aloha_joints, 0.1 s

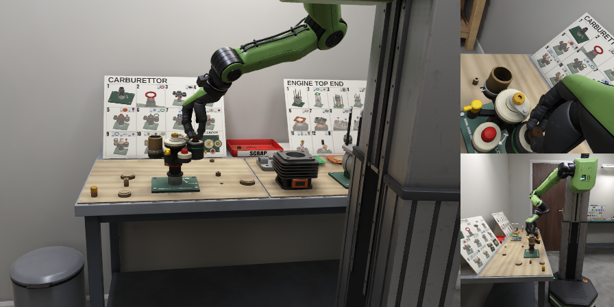R joints -38 49 120 -66 83, 291 -401 148, 0 0 -100, 68 -73 0, 8, tips 8 35 124, 24 54 124, 6 61 125, -10 43 56. Torso joints 858. Base. Camera 221 719 414, -2 -96 -27, -100 1 4
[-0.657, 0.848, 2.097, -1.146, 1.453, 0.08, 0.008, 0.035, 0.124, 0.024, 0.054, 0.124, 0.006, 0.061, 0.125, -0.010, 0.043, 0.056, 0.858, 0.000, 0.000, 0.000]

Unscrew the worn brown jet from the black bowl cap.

[-0.661, 0.851, 2.094, -1.144, 1.458, 0.12, 0.011, 0.033, 0.124, 0.024, 0.057, 0.124, 0.005, 0.064, 0.125, -0.010, 0.043, 0.056, 0.858, 0.000, 0.000, 0.000]
